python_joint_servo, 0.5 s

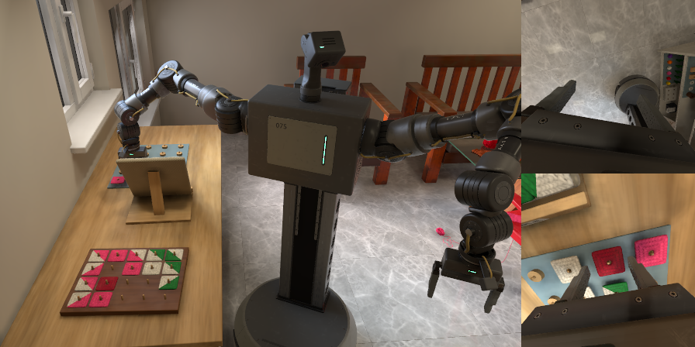R joints 75 124 -112 89 -56 9 31, 14 -747 47, 0 0 -100, 44 -90 0, 68. L joints -33 130 17 110 -57 23 135, 446 482 229, 0 0 -100, 0 -100 0, 110. Torso joints 714. Base. Camera 1224 287 947, -80 -31 -51, -36 93 1
right.servo_j([1.314, 2.160, -1.949, 1.561, -0.980, 0.149, 0.535])
right.gripper.move(0.068)
left.servo_j([-0.577, 2.275, 0.294, 1.927, -0.990, 0.402, 2.360])
left.gripper.move(0.110)
torso.move(0.714)
base.move(0.000, 0.000, 0.000)

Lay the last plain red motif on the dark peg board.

right.servo_j([1.360, 2.146, -2.003, 1.536, -0.966, 0.138, 0.521])
right.gripper.move(0.040)
left.servo_j([-0.573, 2.277, 0.295, 1.926, -0.992, 0.407, 2.359])
torso.move(0.712)
